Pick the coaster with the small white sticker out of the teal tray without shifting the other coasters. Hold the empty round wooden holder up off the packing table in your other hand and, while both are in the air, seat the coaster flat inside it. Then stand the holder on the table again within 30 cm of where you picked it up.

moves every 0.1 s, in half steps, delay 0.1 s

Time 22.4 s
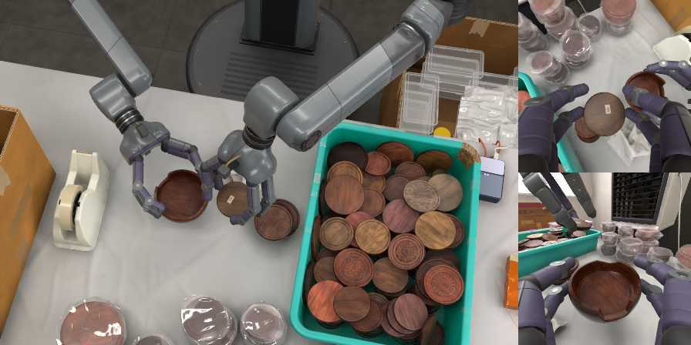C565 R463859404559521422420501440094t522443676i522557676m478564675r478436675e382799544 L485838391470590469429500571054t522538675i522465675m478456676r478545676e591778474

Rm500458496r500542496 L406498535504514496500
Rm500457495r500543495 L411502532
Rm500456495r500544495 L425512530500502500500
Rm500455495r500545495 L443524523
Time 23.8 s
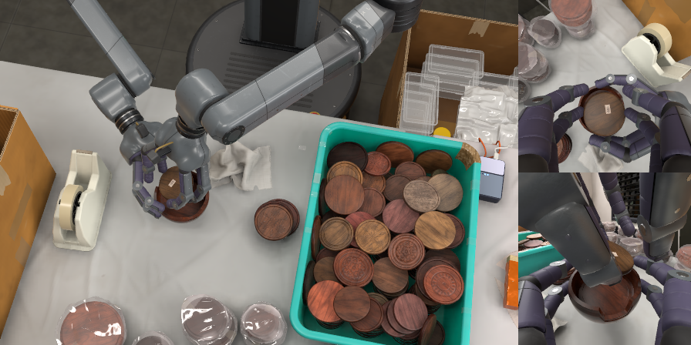C565 R463859404559521422420501440094t522443676i522557676m478564675r478436675e382799544 L459844401470591473434500575054t522538675i522465675m478456676r478545676e571780472

hold
hold
hold
hold
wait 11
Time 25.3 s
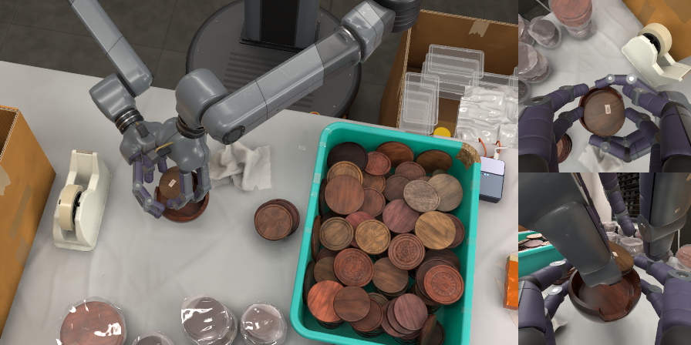C565 R463859404559521422420501440094t522443676i522557676m478564675r478436675e382799544 L459844401470591473434500575054t522538675i522465675m478456676r478545676e571780472

hold
hold
hold
hold
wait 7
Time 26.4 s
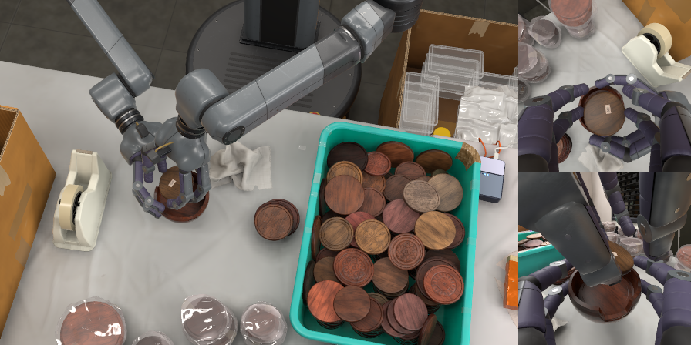C565 R463859404559521422420501440094t522443676i522557676m478564675r478436675e382799544 L459844401470591473434500575054t522538675i522465675m478456676r478545676e571780472

hold
hold
hold
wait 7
L502514502
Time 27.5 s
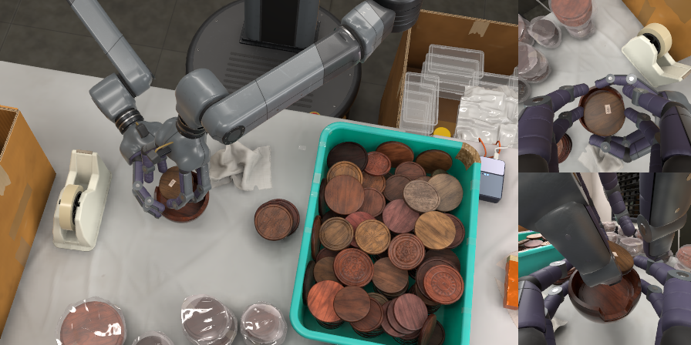C565 R463859404559521422420501440094t522443676i522557676m478564675r478436675e382799544 L459844401470591473434500575054t522538675i522465675m478456676r478545676e571780472

L502530502
L502538502
L502536500
L500532500
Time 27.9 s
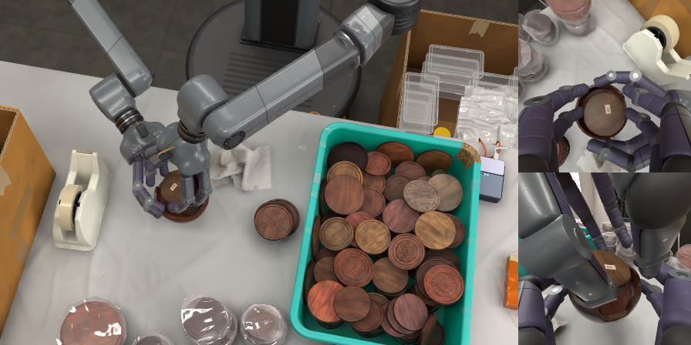C565 R463859403559521422420501440094t522443676i522557676m478564675r478436675e382799544 L459851401470591473434500575054t522538675i522465675m478456676r478545676e571783472

L498526500
L498520500
L498514500
L500506500
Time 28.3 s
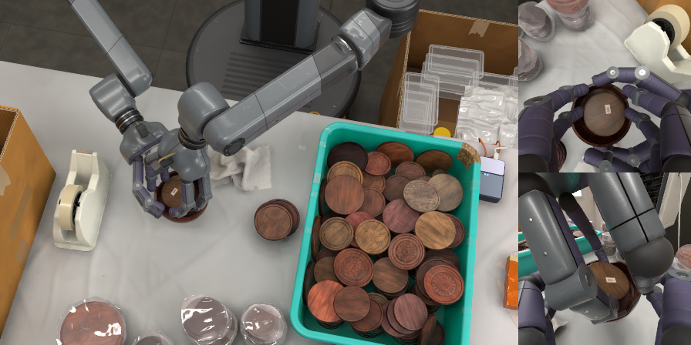C565 R463859403559521422420501440094t522443676i522557676m478564675r478436675e382799544 L459856401470591473434500575054t522538675i522465675m478456676r478545676e570785473

hold
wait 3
L500500500
hold
hold
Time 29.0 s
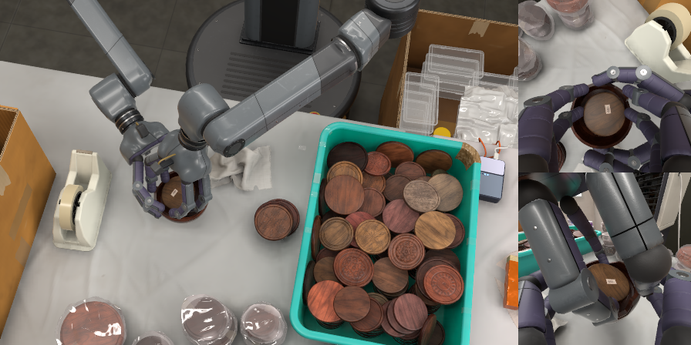C565 R464859404559521422420501440094t522443676i522557676m478564675r478436675e382799544 L459856401470591473434500575054t522538675i522465675m478456676r478545676e570786473

hold
hold
hold
hold
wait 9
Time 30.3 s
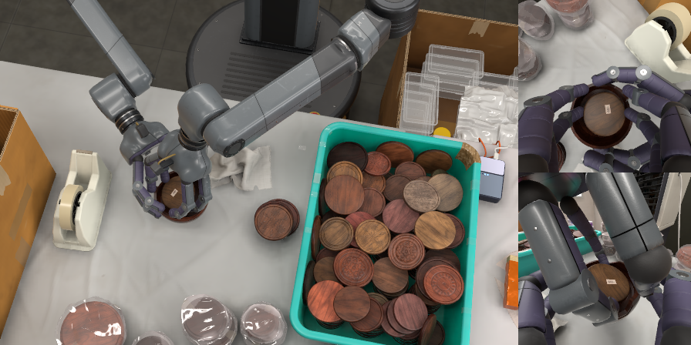C565 R464859404559521422420501440094t522443676i522557676m478564675r478436675e382799544 L459856401470591473434500575054t522538675i522465675m478456676r478545676e570786473

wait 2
Lt500502500i500498500m500506499r500493499
Lt500506501i500492501m500501500r500498500
Lt500509501i500489501m500497500r500502500
Li500490501m500497500
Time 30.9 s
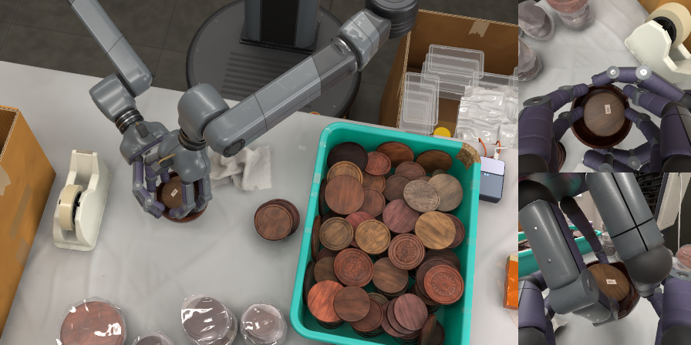C565 R463859404559521422420501440094t522443676i522557676m478564675r478436675e382799544 L459856401470591473434500575062t522541676i522461675m478455676r478546676e570786473

Lm500497500r500502500
Lt500502500m500498500
Lm500499500
hold
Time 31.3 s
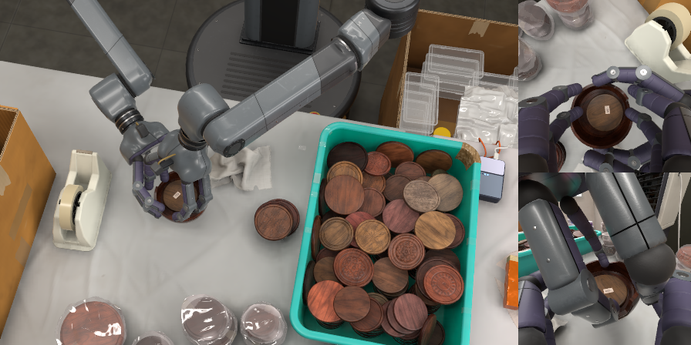C565 R463859404559521422420501440094t522443676i522557676m478564675r478436675e382799544 L459856401470591473434500575075t522547676i522453676m478452676r478547676e570786473

hold
hold
hold
hold
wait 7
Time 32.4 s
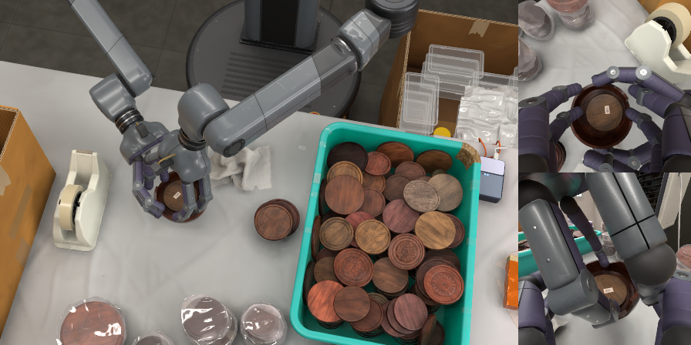C565 R464859404559521422420501440094t522443676i522557676m478564675r478436675e382799544 L459856401470591473434500575075t522548676i522453676m478452676r478548676e570786473

hold
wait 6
R500510500 L502482502
R500522500 L502464504
R500536500 L504442504
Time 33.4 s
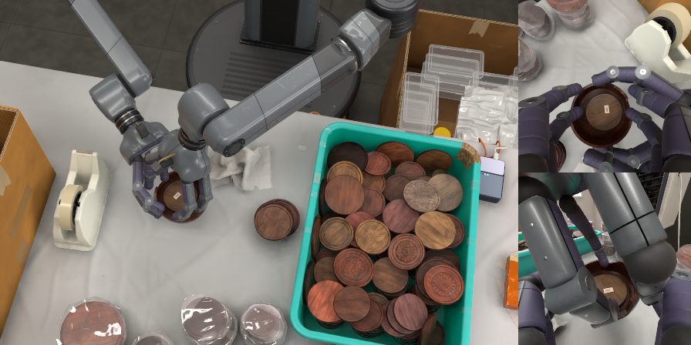C565 R463861403559521422420500440094t522443676i522557676m478564675r478436675e383799543 L459854401470591473434500575075t522548676i522453676m478452676r478548676e571784472

R500548500 L510428508
R500554502 L525426519
R500552502 L542436530e552462501
R502544500e511510485 L556458541
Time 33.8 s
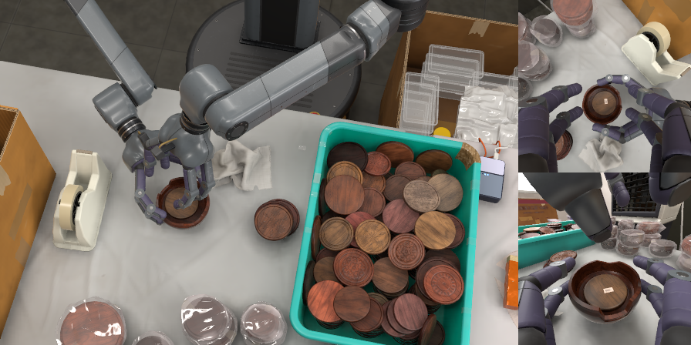C565 R463871403559521422420501439095t522443676i522557676m478564675r478436675e386804540 L463839404470591473434500575075t522548676i522453676m478452676r478548676e578776473

R500536500 L562478547
R500524500 L560490545
R498518502 L552494540
R500508500 L540498532
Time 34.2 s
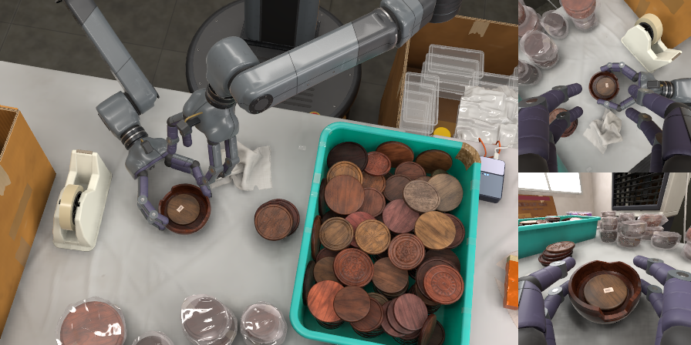C565 R464879403559521422420500440095t522443676i522557676m478564675r478436675e387806538 L476834413469591472434500575075t522548676i522453676m478452676r478548676e595773475

L529498523
L515498511
L504500504
hold
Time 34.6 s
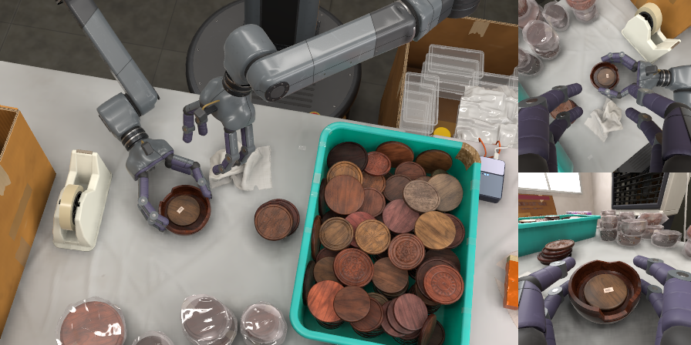C565 R464879403559521422420500440095t522443676i522557676m478564675r478436675e388806538 L481834418469591473434500575075t522548676i522453676m478452676r478548676e599773476

hold
hold
hold
hold
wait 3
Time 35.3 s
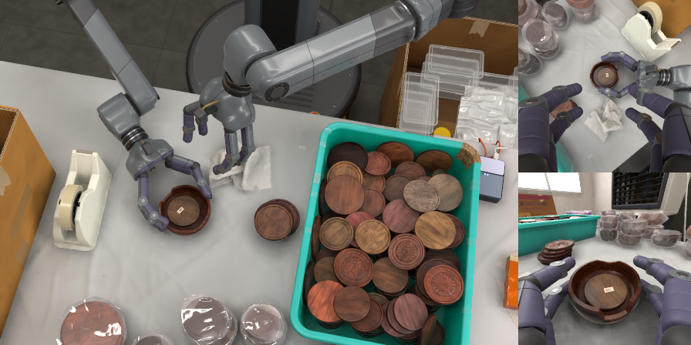C565 R464879403559521422420500440095t522443676i522557676m478564675r478436675e388806538 L481834418470591473434500575075t522548676i522453676m478452676r478548676e599773476

hold
hold
hold
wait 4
Rt500494500i500506500m500454496r500546496
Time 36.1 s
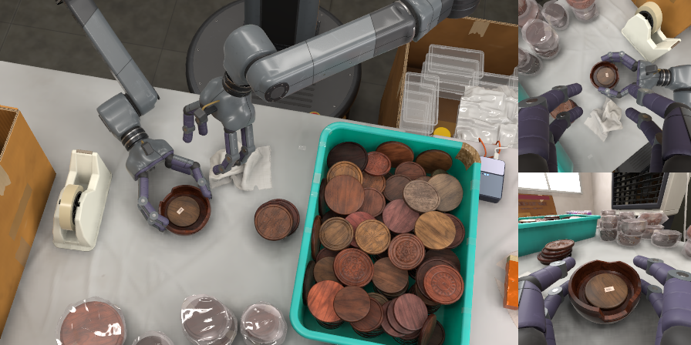C565 R464879403559521422420500440095t522443676i522557676m478564675r478436675e388806538 L481834418470591473434500575075t522548676i522453676m478452676r478548676e599773476

Rt500486500i500515500m500462500r500538500
Rt500483500i500517500m500467502r500533502
Rm500469503r500531503
Rm500471502r500529502
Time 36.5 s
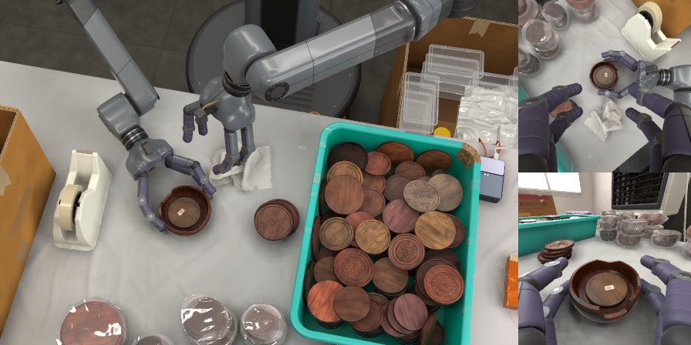C565 R463879403559521422420500440127t522427676i522573676m478564678r478436678e388806538 L481834418470591473434500575075t522548676i522453676m478452676r478548676e599773476

Rm500473502r500527502
Rm500475501r500525501
Rm500477501r500523501
Rm500479500r500521500
Rm500481500r500519500
Rm500483500r500516500
Rm500486500r500514500
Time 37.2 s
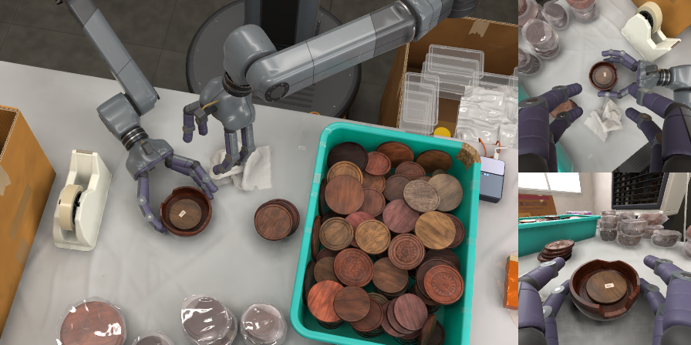C565 R464879403559521422420500440130t522425676i522574676m478565679r478435679e388806538 L481834418470591473434500575075t522548676i522453676m478452676r478548676e599773476

Rm500488500r500512500
Rm500490500r500511500
Rm500492500r500509500
Rm500493500r500507500
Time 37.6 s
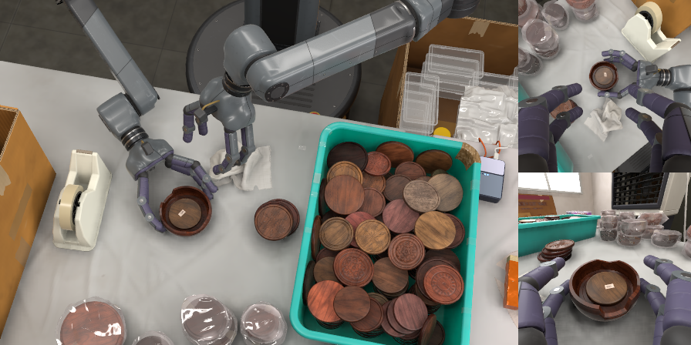C565 R464879403559521422420500440130t522425676i522574676m478565678r478435678e388806538 L481834418470591473434500575075t522548676i522453676m478452676r478548676e599773476

Rm500495500r500505500
Rm500497500r500503500
Rm500499500r500501500
Rm500501500r500499500
Rm500502500r500498500
Rm500503500r500496500
Rm500505499r500494499
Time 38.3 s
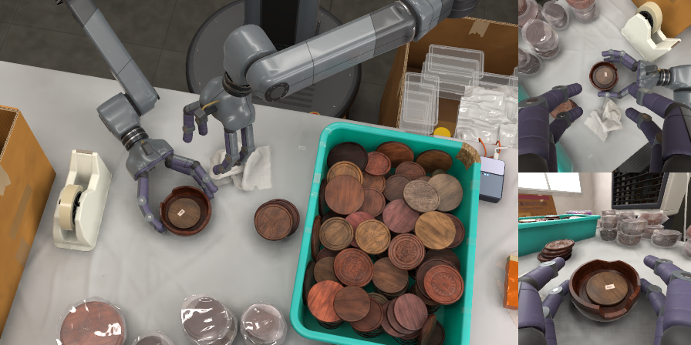C565 R464879403559521422420501440130t522425676i522574676m478568677r478432677e388806538 L481834418470591473434500575075t522548676i522453676m478452676r478548676e599773476

Rm500507499r500493499
hold
Rm500504499
hold
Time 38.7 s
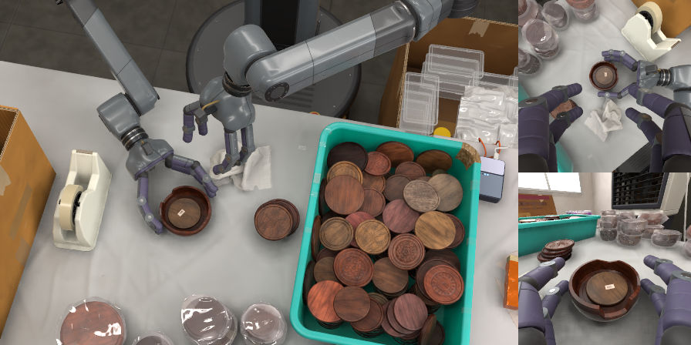C565 R464879403559521422420501440130t522425676i522574676m478575676r478426676e388806538 L481834418470591473434500575075t522548676i522453676m478452676r478548676e599773476

hold
R491492512
R479482527
R470468540
R466456546
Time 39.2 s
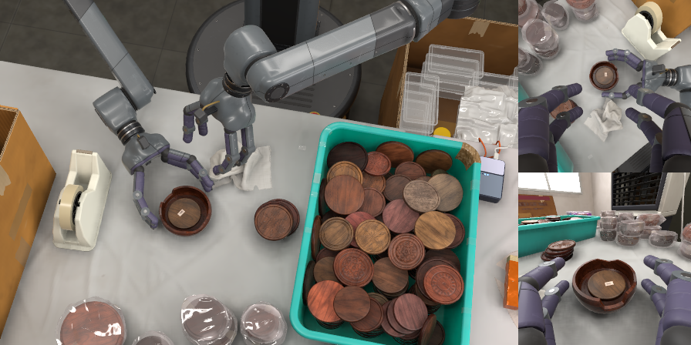C565 R460876408559521422420500440130t522425676i522574676m478575676r478426676e383803544 L481834418470591473434500575075t522548676i522453676m478452676r478548676e599773476

R466448544
R472442539
R478442533
R479450529
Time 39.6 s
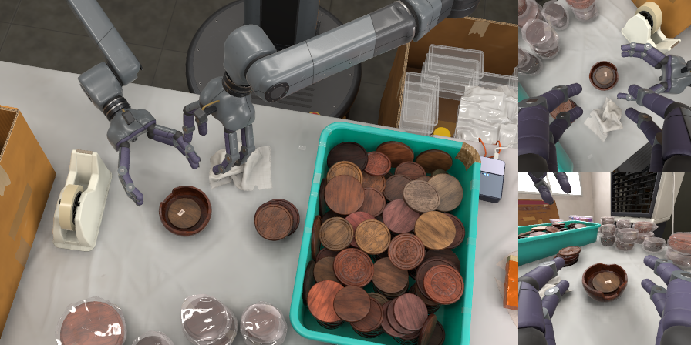C565 R453864417559521422420500440130t522425676i522574676m478575676r478426676e377796556 L481834418470591473434500575075t522548676i522453676m478452676r478548676e599773476

R485462521
R489474515e493480516
R494486508
hold
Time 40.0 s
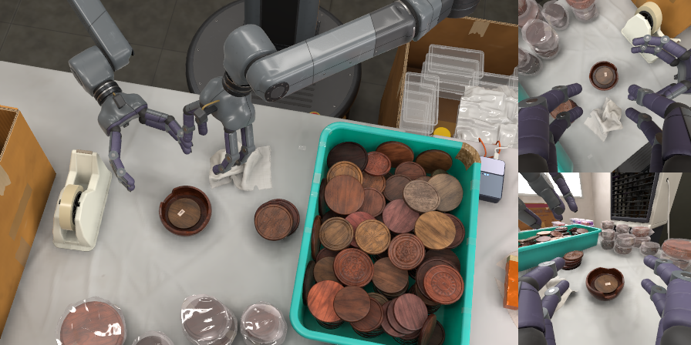C565 R450857421559521422420500440130t522425676i522574676m478575676r478426676e375792561 L481834418470591473434500575075t522548676i522453676m478452676r478548676e599773476

R500500500
hold
hold
hold
